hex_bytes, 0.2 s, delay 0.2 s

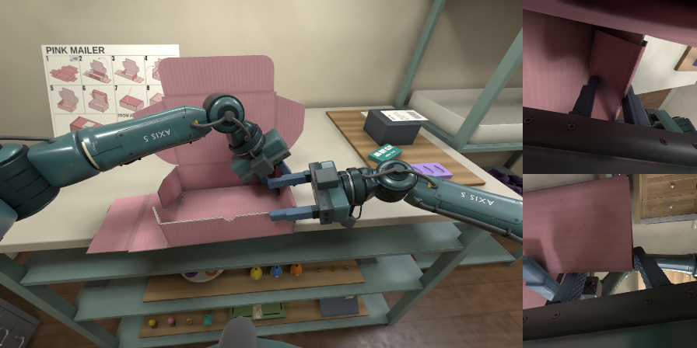R 27 298 297, -98 21 1, 2 13 -99, 65. L 50 326 369, 55 83 4, 82 -55 13, 33. Base. Camera 1238, 0 63 78, 100 0 0

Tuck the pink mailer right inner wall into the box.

82A80280C800800800687800800800800800800CA2800800800
